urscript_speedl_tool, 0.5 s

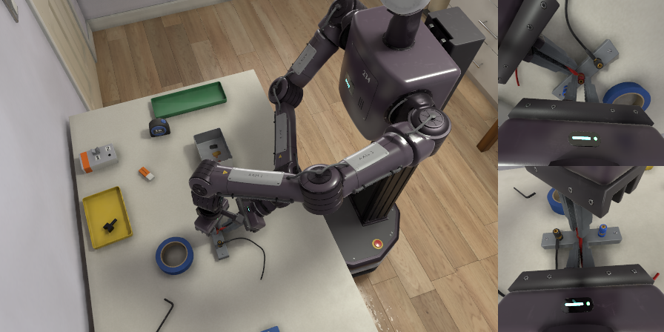R -94 1171 510, -78 57 -26, -31 0 95, 5. L -128 1151 499, 0 100 0, -51 0 -86, 13. Base. Camera 1199, -2 85 53, 100 2 0

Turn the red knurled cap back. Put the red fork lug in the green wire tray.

speedl(in_tool([0.000, 0.000, 0.000, 0.00, 0.00, 0.00]), a=5) # right
rq_move(255) # right
speedl(in_tool([0.000, 0.001, 0.000, 0.00, 0.00, 0.07]), a=5) # left
rq_move(202) # left
set_base([0.000, 0.000, 0.000])
